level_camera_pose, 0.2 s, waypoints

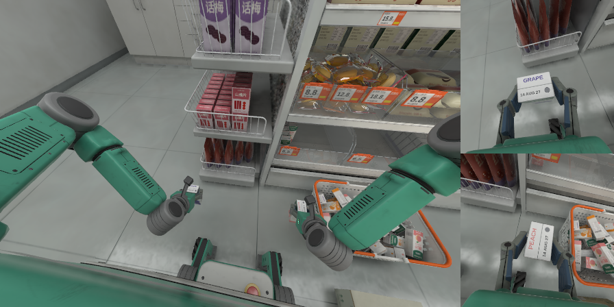R 264 592 216, 12 71 70, 99 0 -17, 36. L -154 591 289, 12 71 70, 99 0 -17, 47. Base. Head 10 50. Camera 822, 0 77 64, 100 0 0
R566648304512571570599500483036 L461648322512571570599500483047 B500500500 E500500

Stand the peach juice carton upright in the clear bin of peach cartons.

R566648304512571570599500483032 L461648322512571570599500483045 B509483518
